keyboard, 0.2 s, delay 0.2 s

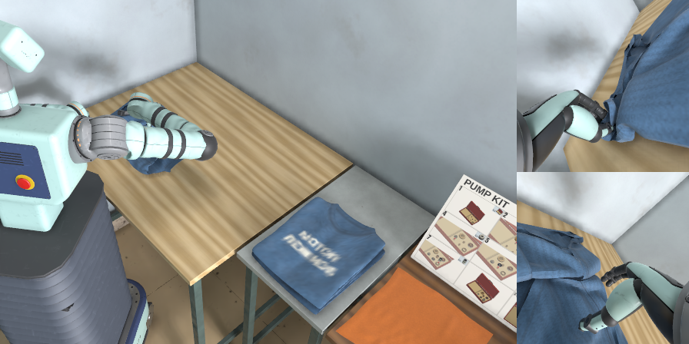R -339 1091 1388, 1 99 15, 19 -15 97, 69, tips 13 -1 104, 18 80 105, 3 80 105. L -593 1142 1387, -4 99 13, 23 14 -96, 0, tips 14 -34 103, 18 -46 105, 4 -46 104. Base. Camera 1174, 3 69 72, 100 -5 0

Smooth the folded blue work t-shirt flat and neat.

R> d11 f7 s17 k2 e5 j1 z10 thumb 0 -1 0 index 0 2 0 middle 0 2 1
